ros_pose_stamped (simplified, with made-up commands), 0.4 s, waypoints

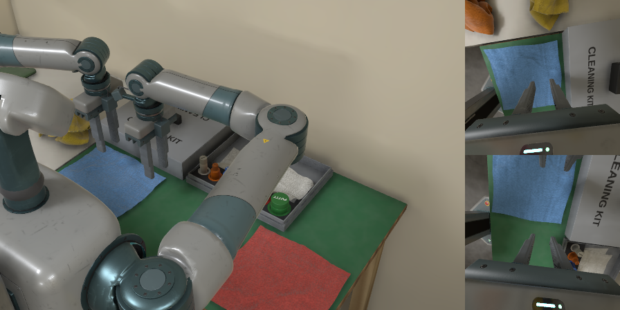R 484 152 108, 0 0 -100, 100 0 0, 40. L 485 322 108, 1 -1 -100, 100 0 1, 38. Base. Camera -268 -618 1048, 62 44 -65, 58 -81 0
right_pose: {position: {x: 0.4836, y: 0.1516, z: 0.1083}, orientation: {x: 0.709, y: 0.706, z: -0.001, w: 0.002}}
right_gripper: {position: 0.0403}
left_pose: {position: {x: 0.4855, y: 0.3218, z: 0.1080}, orientation: {x: 0.707, y: 0.707, z: 0.001, w: 0.005}}
left_gripper: {position: 0.0384}
base: {forward: 0.0000, left: 0.0000, turn_left: 0.000}

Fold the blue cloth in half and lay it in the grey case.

right_pose: {position: {x: 0.4400, y: 0.2208, z: 0.0759}, orientation: {x: 0.708, y: 0.706, z: 0.001, w: 0.000}}
left_pose: {position: {x: 0.4432, y: 0.3909, z: 0.0756}, orientation: {x: 0.707, y: 0.707, z: 0.001, w: 0.001}}
left_gripper: {position: 0.0415}
